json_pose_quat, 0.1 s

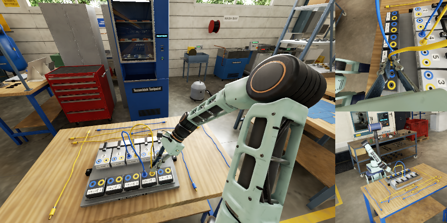R 381 108 106, -15 62 -77, 97 24 0, 9. Base. Head -12 33. Camera 7 117 670, 82 -17 -55, -20 -98 0
{"arm": {"position": [0.381, 0.108, 0.106], "rotation": [0.266, -0.579, -0.742, -0.208], "gripper": 0.009}, "base": [0.000, 0.000, 0.000], "head": [-0.202, 0.584]}

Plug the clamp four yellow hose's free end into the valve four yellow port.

{"arm": {"position": [0.381, 0.108, 0.099], "rotation": [0.265, -0.580, -0.742, -0.207], "gripper": 0.000}}
